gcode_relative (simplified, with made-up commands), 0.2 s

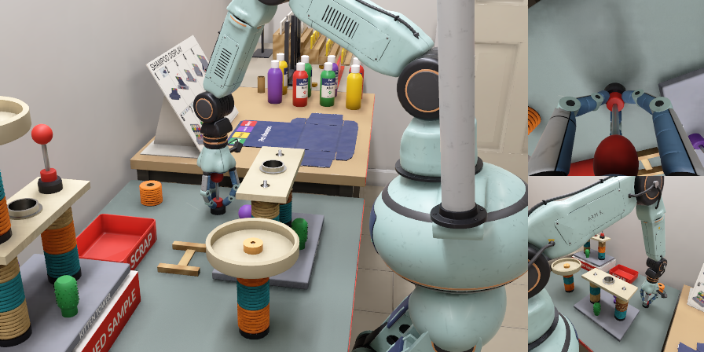R 480 -104 34, 0 -1 -100, -71 70 -1, 22, tips 0 -19 147, 16 9 147, -16 9 147. Base. Camera -96 1153 706, 31 -86 -40, -94 -34 0

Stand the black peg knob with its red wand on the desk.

G91 G1 X0.0 Y0.0 Z0.0 A0.0 B0.0 C0.0 S6.6
M100 (thumb) 0.0 -4.4 1.5
M100 (index) 4.7 2.3 1.4
M100 (middle) -6.5 3.4 2.5
